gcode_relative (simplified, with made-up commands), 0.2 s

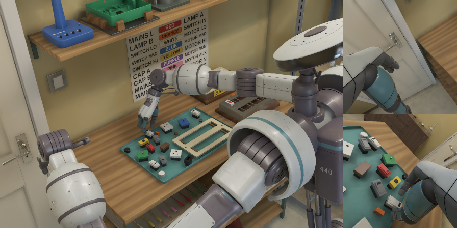R 861 0 62, 12 3 -99, -23 97 0, 20, tips 21 30 153, 22 86 155, 9 54 93. L 589 575 288, 0 0 -100, -100 0 0, 119, tips 21 14 152, 30 -130 154, 6 -130 154. Base. Camera -495 923 1249, 65 -51 -56, -65 -76 -5

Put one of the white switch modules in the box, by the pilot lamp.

T1 G91 G1 X-0.2 Y0.2 Z-13.4 A0.0 B0.0 C0.0 S20.6
